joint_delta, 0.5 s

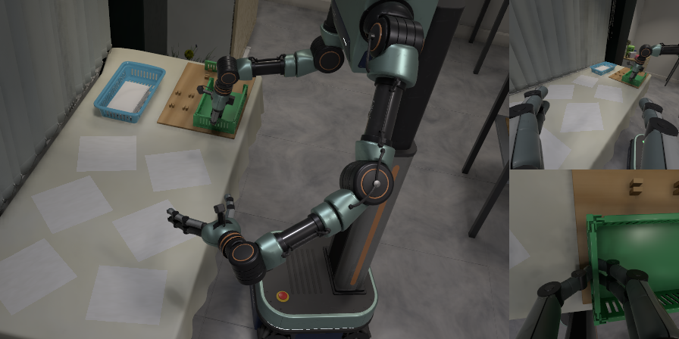R joints -3 -5 85 -14 -75 108, 418 -237 798, 11 -14 -98, -28 -95 11, 0, tips 0 -7 144, 12 7 146, -12 6 146. L joints 8 43 56 121 -86 -16, 490 382 1027, 38 -89 -23, -92 -40 1, 126, tips 0 75 145, 12 -74 147, -12 -74 147. Torso joints 873. Base. Camera 559 1332 2064, -14 -72 -68, -99 9 11

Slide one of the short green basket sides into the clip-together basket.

R508503466503525506501t500531479i500475486m500473483 L502498501497501503500 B500500500
